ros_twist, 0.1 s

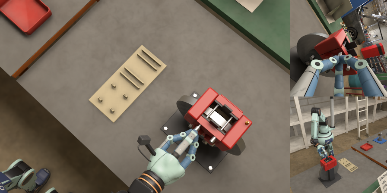R 553 -362 1021, 95 -4 -31, 12 -87 48, 0, tips 0 -5 147, 6 4 146, -5 4 147. Base. Camera 402 -332 1837, 18 15 -97, 64 -77 0

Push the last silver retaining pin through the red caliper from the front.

twist: {linear: {x: 0.031, y: -0.002, z: 0.001}, angular: {x: 0.00, y: 0.00, z: 0.00}}
gripper: {position: 0.024}
thumb: {thumb_x: 0.000, thumb_y: -0.018, thumb_z: 0.018}
index: {index_x: 0.031, index_y: 0.014, index_z: 0.034}
middle: {middle_x: -0.030, middle_y: 0.021, middle_z: 0.036}
cmd_vel: {linear: {x: 0.000, y: 0.000}, angular: {z: 0.00}}
